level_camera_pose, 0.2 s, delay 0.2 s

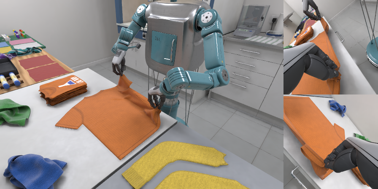R -126 418 886, 7 99 10, -59 12 -79, 0, tips 14 42 124, 22 49 125, 3 49 125. L 73 470 633, 6 100 8, 77 0 -64, 3, tips 14 -33 126, 21 -50 125, 5 -52 126. Base. Camera 1364, 0 54 84, 100 0 0
R469605472507599510441512421000t500500500i500500500m500500500 L518618408506600508577500436003t500500500i500500500m500500500 B500500500

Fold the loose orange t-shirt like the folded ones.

R463604467509599511440514421000t507538479i496473484m503488492 L516617406507599509577500437000t502484496i499507497m500504498
